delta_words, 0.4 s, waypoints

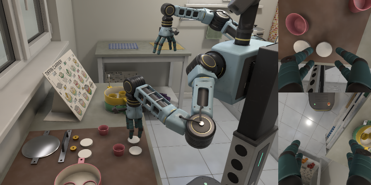R 159 334 1255, 0 100 0, -79 0 -61, 112, tips 19 -66 131, 19 66 131, -19 66 131, -19 -66 131. L -9 571 786, 0 100 0, -20 0 98, 52, tips 19 33 131, 19 -35 131, -19 -34 131, -19 34 131. Base. Camera 636, 1 44 90, 100 -2 0

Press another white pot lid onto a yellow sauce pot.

R left 1 down 1 tipaway 0 L down 9 near 2 tipaway 0 close 1t500500500i500500500m500500500r500500500 B500500500
